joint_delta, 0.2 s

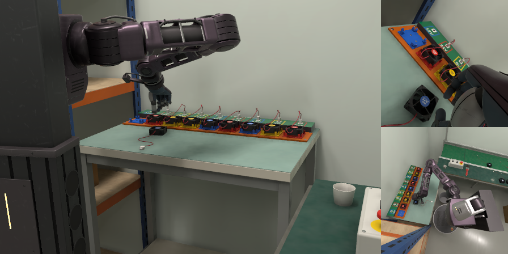R joints 99 60 -121 139 36 -71 95, 411 -175 77, -1 0 -100, 100 -4 -1, 9, tips 14 24 91, 15 54 91, 6 36 62, -8 33 55, -18 33 50. Torso joints 621. Base. Camera -884 -584 379, 94 22 -25, 22 -98 -3

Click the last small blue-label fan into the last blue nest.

R500500500500500500500507t501494507i499508509m499501510r500500499l501500500 B500500500
